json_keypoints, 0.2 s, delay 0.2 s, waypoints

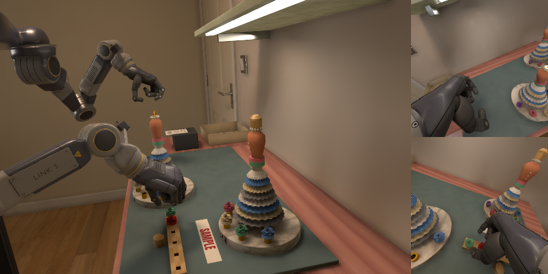R 432 -159 914, 3 34 -94, 100 -9 0, 22, tips 15 21 124, 15 73 126, 6 44 74, -10 40 66, -22 39 59. L 408 234 1102, 0 -34 -94, -100 0 0, 22, tips 17 -21 107, 17 -72 108, 6 -44 74, -10 -40 66, -21 -39 60. Base. Camera 422 -805 1245, 16 95 -27, 98 -19 -7
{"right": {"points": [427.8, -200.2, 1027.0, 410.8, -157.1, 914.3, 452.7, -160.8, 914.4], "thumb": [15.1, 21.2, 124.3], "index": [14.9, 72.7, 125.8], "middle": [6.5, 43.8, 74.5], "ring": [-10.2, 40.4, 65.7], "little": [-21.9, 39.1, 59.2]}, "left": {"points": [408.4, 275.0, 1214.5, 387.5, 234.0, 1101.7, 429.2, 234.0, 1101.7], "thumb": [16.7, -21.3, 106.7], "index": [16.5, -72.5, 108.0], "middle": [6.4, -43.5, 74.3], "ring": [-9.8, -40.3, 66.2], "little": [-21.4, -38.7, 59.7]}, "base": [0.0, 0.0, 0.000]}

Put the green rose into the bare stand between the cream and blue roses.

{"right": {"points": [428.9, -194.8, 1017.1, 411.7, -152.4, 904.2, 453.7, -155.7, 904.5], "thumb": [15.3, 21.0, 124.3], "index": [15.2, 72.9, 125.8], "middle": [6.7, 43.9, 73.3], "ring": [-10.3, 40.4, 65.5], "little": [-21.6, 39.0, 59.3]}, "left": {"points": [408.5, 275.2, 1214.6, 387.2, 234.2, 1101.8, 429.7, 234.1, 1101.8], "thumb": [16.3, -21.5, 106.7], "index": [16.5, -72.8, 108.1], "middle": [6.4, -43.5, 74.4], "ring": [-9.9, -40.4, 66.2], "little": [-21.2, -38.7, 59.7]}, "base": [0.7, 0.3, 0.000]}
